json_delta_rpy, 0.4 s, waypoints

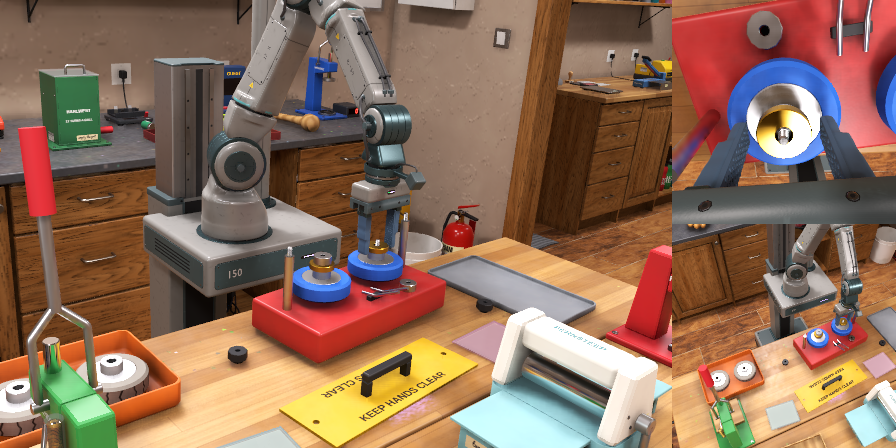R 423 82 128, 1 0 -100, 5 -100 0, 58. Base. Camera 1319 -788 599, -72 61 -33, 63 77 7

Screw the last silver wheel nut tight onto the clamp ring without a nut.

{"arm": {"position": {"x": 14.3, "y": 2.5, "z": 30.0}, "rotation": {"roll": 0.0, "pitch": 0.0, "yaw": 6.7}, "grip": 0.44}}
